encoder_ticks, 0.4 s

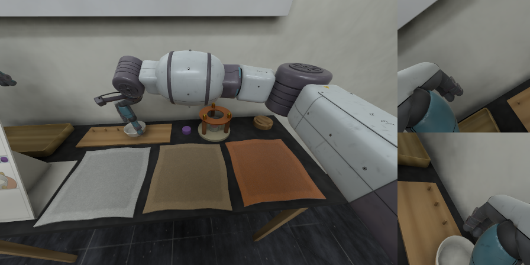R joints 126 13 -88 97 62 -66 49, 736 239 59, 1 0 -100, 77 64 1, 108, tips 21 -7 153, 30 122 155, 6 122 155. L joints 79 69 0 106 71 -101 15, 659 557 259, 0 0 -100, -100 0 0, 119, tips 21 13 152, 30 -130 154, 6 -130 154. Torso joints 280. Base. Head -5 42. Camera 261 -7 415, 74 -6 -67, -9 -100 0
3479,2198,1049,3147,2757,1297,2608,108,21,-7,153,30,122,155,6,122,155,2949,2828,2046,3248,2853,896,2216,119,21,13,152,30,-130,154,6,-130,154,280,0,0,2048,1991,2526

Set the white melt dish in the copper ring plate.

3469,2198,1045,3147,2746,1302,2609,108,21,-7,153,30,121,154,6,122,155,2949,2828,2046,3248,2853,896,2216,119,21,13,152,30,-130,154,6,-130,154,280,0,0,2048,1991,2526
